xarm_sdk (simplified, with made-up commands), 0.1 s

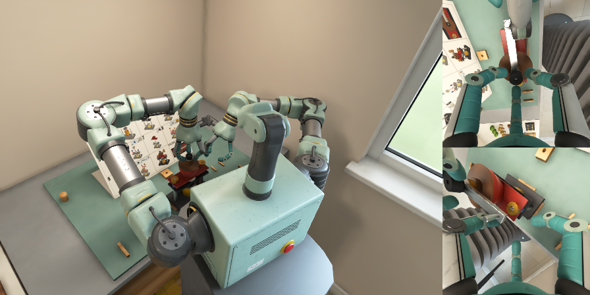R 422 -122 183, -12 56 -82, 18 -80 -57, 55, tips 0 -36 137, 30 18 137, -31 18 137. L 412 -17 243, 0 -1 -100, -81 -59 0, 35, tips 0 25 146, 22 -12 146, -22 -13 147. Base. Camera -292 333 986, 61 -43 -67, -52 -85 6
right.set_servo_cartesian([421.6, -121.9, 182.9, -145.0, -0.2, 12.8])
right.set_gripper_position(331)
right.move_thumb(0.0, -35.9, 136.6)
right.move_index(30.4, 17.9, 136.8)
right.move_middle(-30.8, 18.1, 136.8)
left.set_servo_cartesian([411.6, -17.1, 242.8, 179.8, -0.3, -54.0])
left.set_gripper_position(207)
left.move_thumb(0.0, 25.2, 146.3)
left.move_index(22.2, -12.4, 146.2)
left.move_middle(-21.9, -12.6, 146.6)
base.move(0.0, 0.0, 0.0)

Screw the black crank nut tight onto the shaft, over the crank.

right.set_servo_cartesian([421.8, -122.1, 183.0, -145.0, -0.2, 12.8])
right.set_gripper_position(335)
right.move_thumb(0.0, -35.8, 137.4)
right.move_index(30.8, 17.9, 137.0)
right.move_middle(-31.0, 18.3, 136.9)
left.set_servo_cartesian([411.5, -18.3, 242.6, 179.4, -0.2, -19.5])
left.set_gripper_position(209)
left.move_thumb(0.0, 25.5, 146.5)
left.move_index(22.3, -12.6, 146.2)
left.move_middle(-22.2, -12.8, 146.7)
base.move(0.0, 0.1, 0.0)
